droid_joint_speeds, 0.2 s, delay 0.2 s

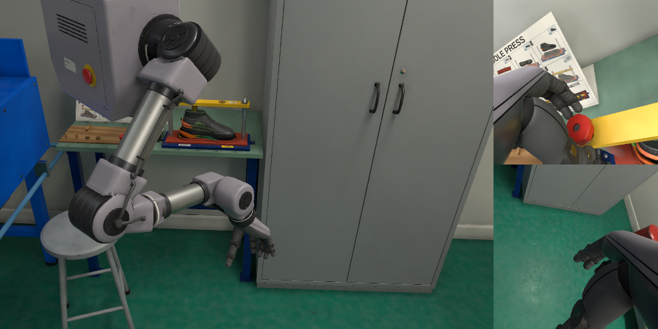R joints -50 6 130 0 -60 0, 142 -299 883, -28 -9 -96, 96 6 -29, 96, tips 15 -12 123, 26 105 124, 5 106 125, -16 106 122, -40 102 103. L joints 15 22 87 -10 -83 61, 512 506 991, 1 -2 -100, -44 -90 1, 46, tips 16 -16 124, 23 -77 125, 5 -77 125, -11 -40 66, -27 -38 59. Torso joints 599. Base. Camera -503 -903 1691, 63 59 -51, 70 -71 4

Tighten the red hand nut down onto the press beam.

[0.00, 0.00, 0.00, 0.00, 0.00, 0.00, 0.00, 0.000, 0.000, 0.000, 0.000, 0.000, 0.000, 0.000, 0.000, 0.000, 0.000, 0.000, 0.000, 0.000, 0.000, 0.000, 0.74, -0.15, -1.15, -0.17, -0.73, 1.61, 0.62, -0.003, -0.033, 0.005, -0.003, 0.030, 0.000, 0.000, 0.021, 0.000, 0.000, 0.000, 0.000, 0.000, 0.000, 0.000, 0.000, 0.000, 0.000, 0.00]
